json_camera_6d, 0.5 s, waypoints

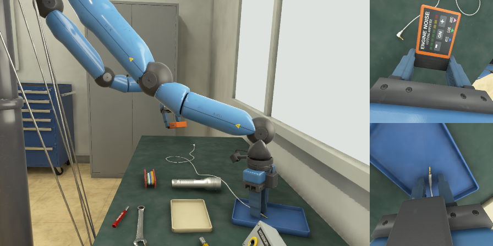R 205 241 751, 2 98 17, -68 14 -72, 28. L -59 8 1388, 21 95 -23, -85 6 -53, 59. Base. Camera 400, 3 -98 -20
{"right": {"position": [0.205, 0.241, 0.751], "rotation": [0.735, 0.099, -0.670, -0.677, 0.141, -0.722], "gripper": 0.028}, "left": {"position": [-0.059, 0.008, 1.388], "rotation": [0.488, -0.304, -0.819, -0.848, 0.057, -0.526], "gripper": 0.059}, "base": [0.000, 0.000, 0.000]}

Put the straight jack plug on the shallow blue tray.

{"right": {"position": [0.205, 0.212, 0.745], "rotation": [0.736, 0.099, -0.670, -0.677, 0.142, -0.722], "gripper": 0.028}, "left": {"position": [-0.081, 0.019, 1.418], "rotation": [0.498, -0.187, -0.847, -0.853, 0.072, -0.517], "gripper": 0.049}, "base": [0.000, 0.000, 0.000]}
